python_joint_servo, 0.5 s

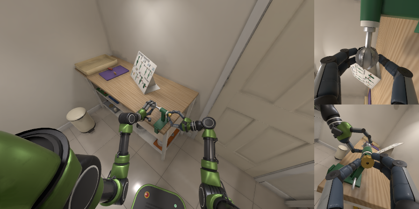R joints -6 12 101 71 -103 -9, 559 56 985, 39 92 0, 75 -31 59, 21, tips 0 -19 144, 12 19 146, -12 20 146. L joints 12 -2 123 27 -78 -31, 618 202 984, 92 -40 1, 1 0 -100, 43, tips 0 32 145, 12 -28 146, -12 -27 146. Torso joints 543. Base. Head 16 46. Camera 111 24 1550, 67 19 -72, 28 -96 0
right.servo_j([-0.108, 0.212, 1.766, 1.245, -1.799, -0.157])
right.gripper.move(0.021)
right.move_thumb(0.000, -0.019, 0.144)
right.move_index(0.012, 0.019, 0.146)
right.move_middle(-0.012, 0.020, 0.146)
left.servo_j([0.209, -0.034, 2.149, 0.479, -1.361, -0.537])
left.gripper.move(0.043)
left.move_thumb(0.000, 0.032, 0.145)
left.move_index(0.012, -0.028, 0.146)
left.move_middle(-0.012, -0.027, 0.146)
torso.move(0.543)
base.move(0.000, 0.000, 0.000)
head.move(0.280, 0.802)

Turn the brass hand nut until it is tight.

right.servo_j([-0.104, 0.182, 1.570, 1.958, -1.614, 0.692])
right.gripper.move(0.006)
right.move_thumb(0.000, 0.004, 0.133)
right.move_index(0.012, 0.000, 0.138)
right.move_middle(-0.012, 0.000, 0.138)
left.servo_j([0.209, -0.036, 2.150, 0.483, -1.362, -0.534])
left.gripper.move(0.028)
left.move_thumb(0.000, 0.006, 0.137)
left.move_index(0.012, -0.009, 0.140)
left.move_middle(-0.012, -0.008, 0.140)
head.move(0.279, 0.801)
